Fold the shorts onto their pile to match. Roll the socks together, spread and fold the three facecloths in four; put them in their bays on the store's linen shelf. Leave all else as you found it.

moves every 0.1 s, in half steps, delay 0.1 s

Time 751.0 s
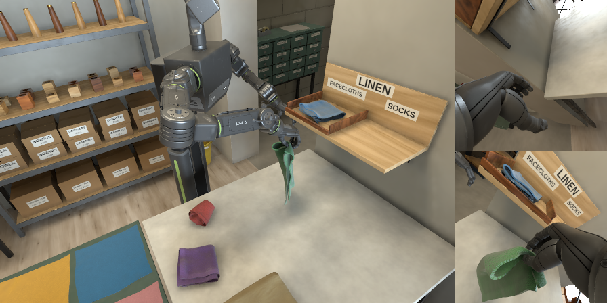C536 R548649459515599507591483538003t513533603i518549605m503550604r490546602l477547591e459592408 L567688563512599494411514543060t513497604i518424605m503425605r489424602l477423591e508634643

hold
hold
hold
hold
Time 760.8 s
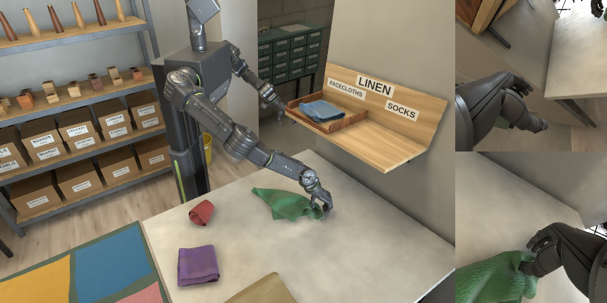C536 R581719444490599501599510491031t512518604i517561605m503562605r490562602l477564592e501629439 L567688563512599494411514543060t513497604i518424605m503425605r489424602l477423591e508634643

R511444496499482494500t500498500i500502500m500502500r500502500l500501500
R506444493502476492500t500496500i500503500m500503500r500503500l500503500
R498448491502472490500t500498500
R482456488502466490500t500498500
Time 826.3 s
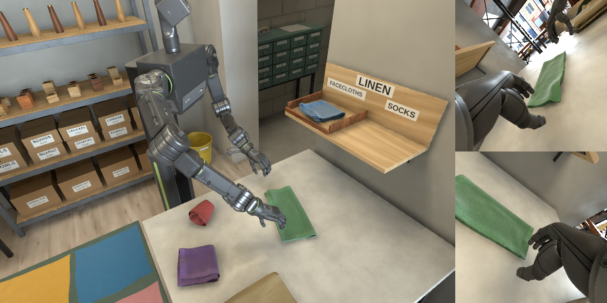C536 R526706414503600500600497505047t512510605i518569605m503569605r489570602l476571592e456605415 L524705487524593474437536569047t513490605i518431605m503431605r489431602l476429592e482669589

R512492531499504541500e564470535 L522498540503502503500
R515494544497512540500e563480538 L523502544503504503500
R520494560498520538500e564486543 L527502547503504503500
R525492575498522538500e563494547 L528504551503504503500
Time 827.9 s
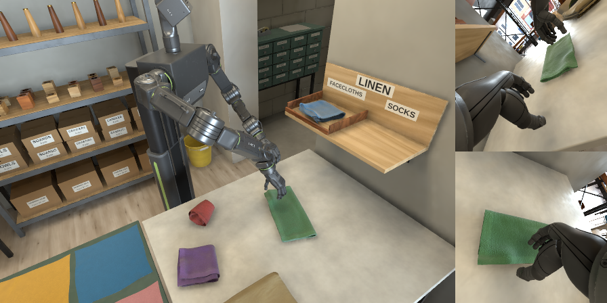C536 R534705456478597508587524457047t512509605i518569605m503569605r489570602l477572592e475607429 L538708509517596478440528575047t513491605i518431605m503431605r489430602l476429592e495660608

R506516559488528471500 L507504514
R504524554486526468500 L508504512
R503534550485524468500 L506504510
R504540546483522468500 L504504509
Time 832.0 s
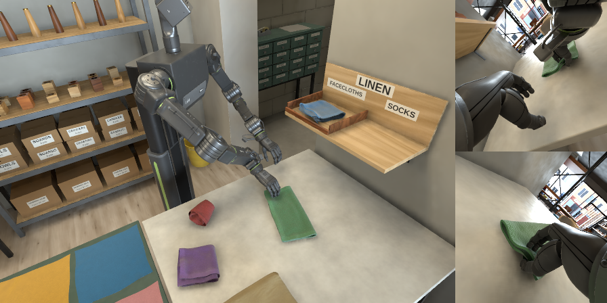C536 R536723472521597486568475431024t514525603i518559605m503563605r489560602l477562592e475638448 L540710513517596478440528575047t513491605i518431605m503431605r489430602l476429592e496659610

R501504496493500494500t500505499i500496499m500495499r500495500l500496500
R503504497495500495500
R503504497495500495500t500503500i500497500r500497500l500498500
R503504497495500495500i500497500m500498500r500497500l500498500
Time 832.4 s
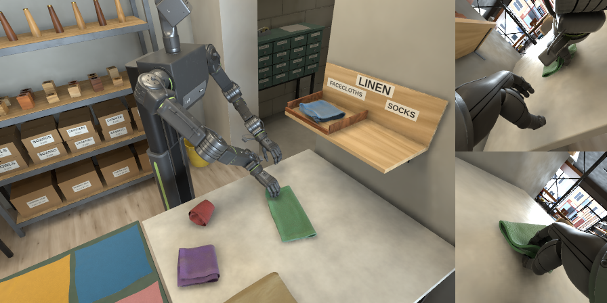C536 R537723471524595482567470432014t514530602i518555604m503558604r489555602l477557592e475639450 L540710513517596478440528575047t513491605i518431605m503431605r489430602l476429592e496659610

R501504496495500495500t500503500i500497500m500498501l500497500
R501504496493500494500i500497500m500497501r500497500l500497500
R501502496493500492500t500504499
R501502494t500504499i500496499m500497500r500497500l500497500
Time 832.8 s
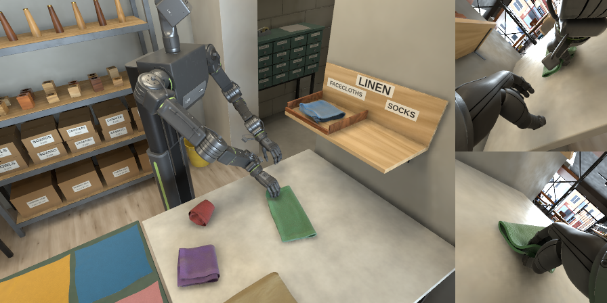C536 R538723470527594479566466433009t514531602i518553604m503554605r489552602l477554592e475641452 L540710513517596478440528575047t513491605i518431605m503431605r489430602l476429592e496659610

R501502494495500495500t500504499
R501502496495500495500t500504499i500496499r500498500l500498500
R501502496495500495500t499505499m500499500r500498500
R501500496495500495500l500499500
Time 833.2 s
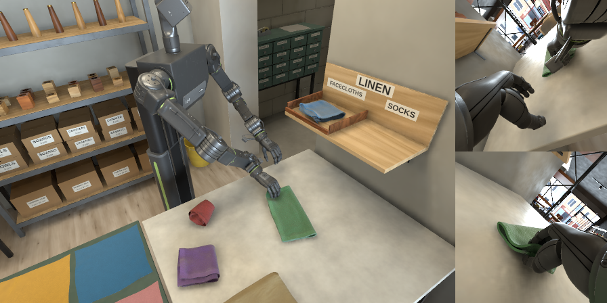C536 R538724470530592476565462434007t514532602i518552604m503552604r489550602l477551592e475641452 L540710513517596478440528575047t513491605i518431605m503431605r489430602l476429592e496659610

R501500496495500495500m500498500
R501502496i499495499r500498500l500499500
Rt500505498l500499500
Rm500498499l500499500
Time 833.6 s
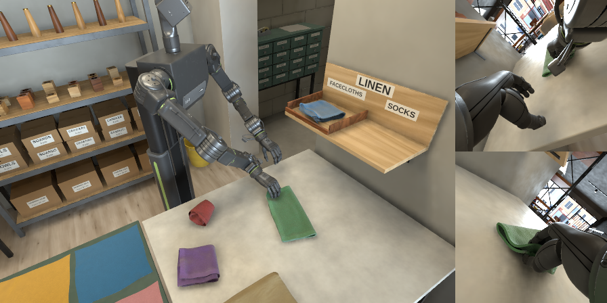C536 R539723469532591474564459435006t514533602i517552605m503552605r489549602l477550592e474642453 L540710513517596478440528575047t513491605i518431605m503431605r489430602l476429592e496659610

Ri500495499l500499500
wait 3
R495494497500498498500 L496500491498504500500
R493484494500496498500e490498481 L493502484497508497500
R487476493498494498500e474504468 L491504474495512497500
R484470490499492496500t500506498e440528456 L489504467495516495500
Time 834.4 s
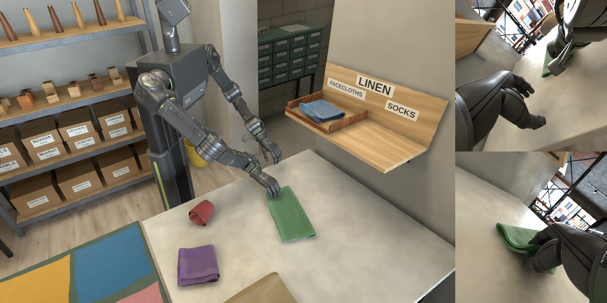C536 R538722469533591474564458436006t514532602i518551605m503551604r489548603l477549592e473642451 L540710511517596477442529576047t513491605i518431605m503431605r489430602l476429592e496659609

R479468485497492495500e427536451 L488506463493516494500
R474470478497490493500r500499500e427530451 L488506461493516494500
R471472475497490493500e435518453 L489508459491516496500
R467476474497490493500e440510456 L491508457491518496500
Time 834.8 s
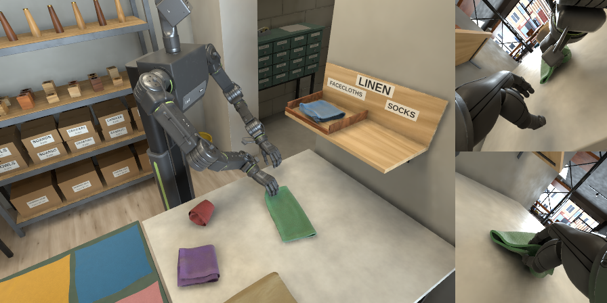C536 R535718467536590475567456439006t514533602i518551605m503551604r489548603l477549592e462646443 L538712505518594472450533580047t513491605i518431605m503431605r489430602l476429592e498659606

R464480476499490496500i500495498e440508458 L493508458491518496500
R462484475499490496500e441506462 L493508458491516494500
R464486478499488496500e444504465 L493506458491516494500
R464488478499488496500e450500468 L493506458493514496500
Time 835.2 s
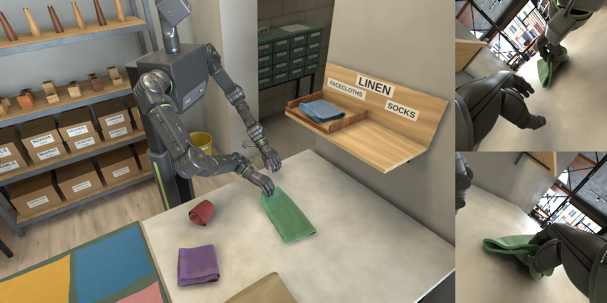C536 R530715463539589477569455444006t514533602i518551605m503551604r489548603l477549592e453647437 L537713498517592466458538582047t513491605i518431605m503431605r489430602l476429592e501660601

R467490481499490496500e455498472 L495506458493512496500
R469492481498490498500e458498476 L497506458494510499500
R471494483497490497500e460498479 L497504456494510499500
R471494483497490497500e462496479 L497502456494510499500
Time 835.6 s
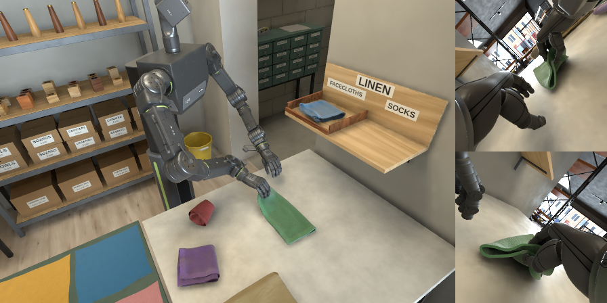C536 R525713460542588479571453448006t515533602i518551605m503551604r489548603l477549592e445647432 L537714491516591461465542584047t513491605i518431605m503431605r489430602l476429592e503660595

R473494482497490495500e465494480 L497502456495510497500
R475496484498490498500 L499502459493510496500
R479496485498492498500 L499504465495508497500
R484498490 L502502474
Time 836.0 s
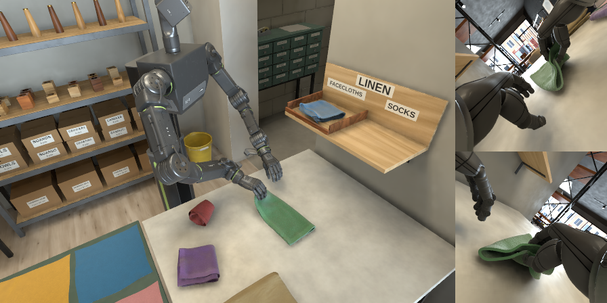C536 R521712457545587480573451453005t515533602i518551605m503551604r489548603l477549592e440646429 L536715484515589457470545584047t513491605i518431605m503431605r489430602l476429592e506660589

L500500484498504500500
hold
hold
hold
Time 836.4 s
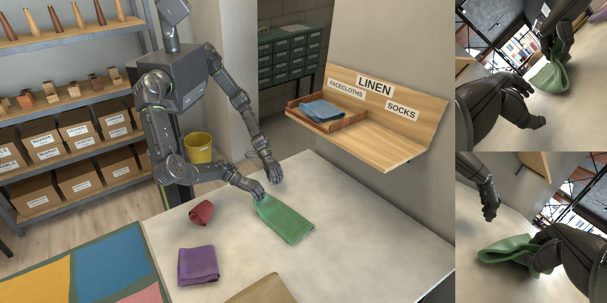C536 R520712456546587480574451454005t515533602i518551605m503551604r489548603l477549592e439645428 L537715481514589456472547584047t513491605i518431605m503431605r489430602l476429592e507660587

hold
L494502499498500500500
L491506496m500501500r500501500
L483510492496502499500
L482512490494502499500t500499500i500501500l500501500
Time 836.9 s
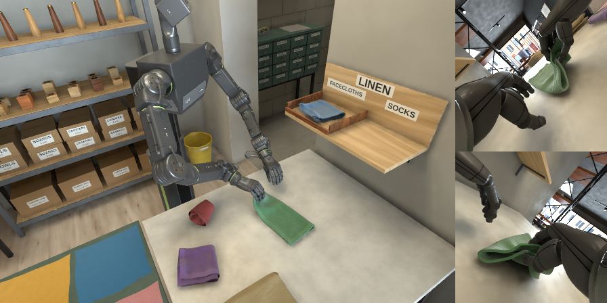C536 R520712456546587480574451454005t515533602i518551605m503551604r489548603l477549592e439645428 L536716480514588455473547584047t513491605i518431605m503431605r489430602l476429592e505661586

L480512487494502499500
L481512486495502497500r500501500
L481510484495504497500t500495500i500503500m500502500
L483510484495504497500t500498500i500501500r500501500l500501500
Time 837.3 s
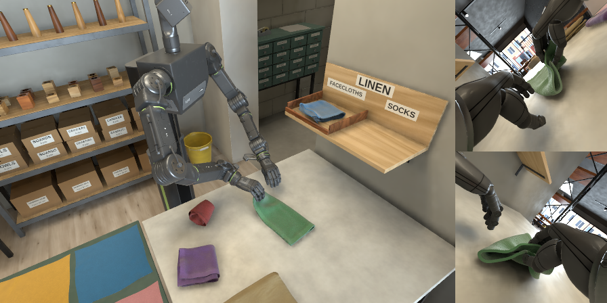C536 R520712456546587480574451454005t515533602i518551605m503551604r489548603l477549592e439645428 L533718478515587452474550583046t513490605i518432605m503431605r489431602l476430592e502663584

L485510482494504499500t500496500i500503500
L485508482494502499500t500499500i500501500r500501500
L488506481494502499500t500501500i500500501
L488504481494502499500i500499500
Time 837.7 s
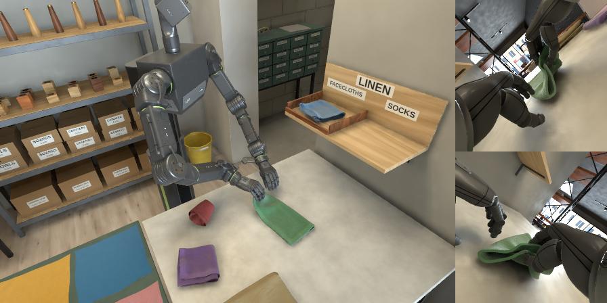C536 R520712456546587480574451454005t515533602i518551605m503551604r489548603l477549592e439645428 L531719475515585450476552582040t513486605i518434605m503433605r489432602l476431592e501664582

L492504480
L493502478
L495502476
L495502476
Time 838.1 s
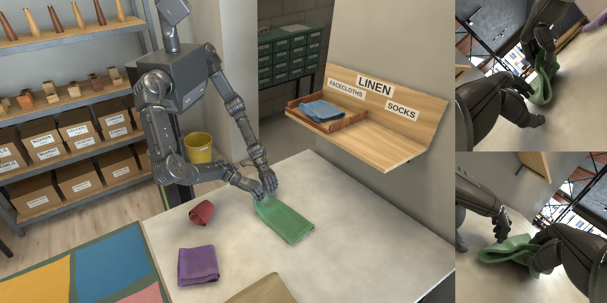C536 R520712456546587480574451454005t515533602i518551605m503551604r489548603l477549592e439645428 L530720471515584447477555581042t513488605i518433605m503433605r489432602l476431592e499664577

L495502474
L495502474
L495500474
L495500476
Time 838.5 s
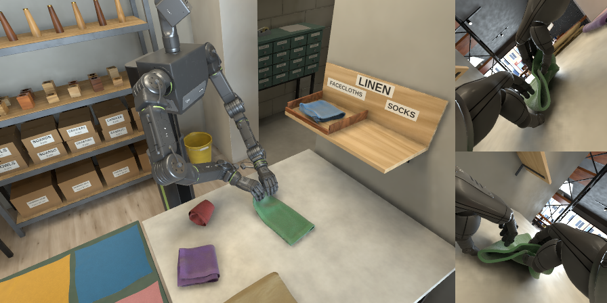C536 R520712456546587480574451454005t515533602i518551605m503551604r489548603l477549592e439645428 L529720467514584447477555581041t512487604i518433605m503433605r489432602l476431592e499664573

L496500479
L496500483t501502500
hold
hold
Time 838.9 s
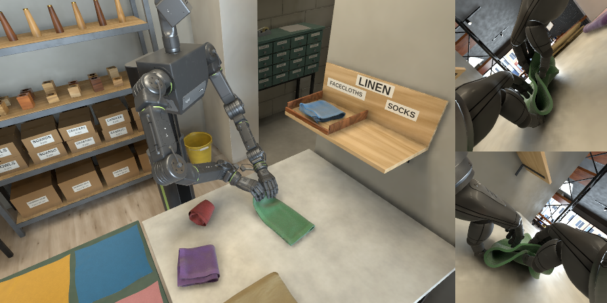C536 R520712456546587480574451454005t515533602i518551605m503551604r489548603l477549592e439645428 L529720464514584448477554581041t512487604i518433605m503433605r489432602l476431592e498664570

Lt501503500
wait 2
L499500506
L499500514
L500500520t501503501
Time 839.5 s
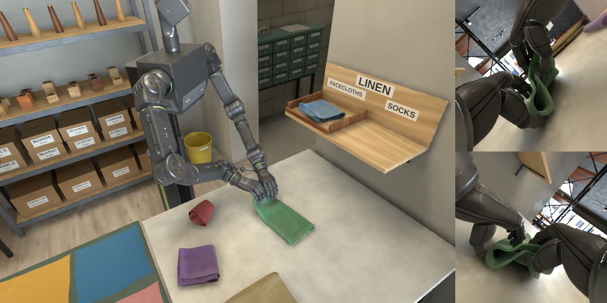C536 R520712456546587480574451454005t515533602i518551605m503551604r489548603l477549592e439645428 L529720463515584448477554581042t512487604i518433605m503433605r489432602l476431592e498664570

L498500526
L498498528500502498500
L496498528
L494496525
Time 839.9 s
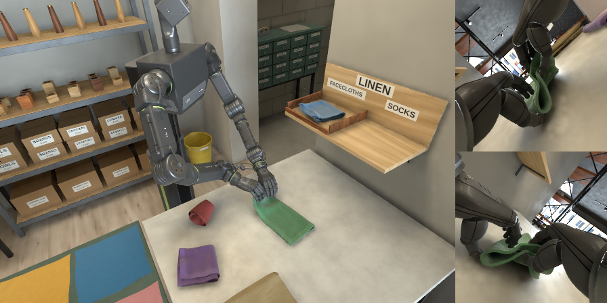C536 R520712456546587480574451454005t515533602i518551605m503551604r489548603l477549592e439645428 L528720467515584448478554581041t513487605i518433605m503433605r489432602l476431592e498665574

L493496523t500504500
L487492520t499504500
L484490517
L481486514t499501500
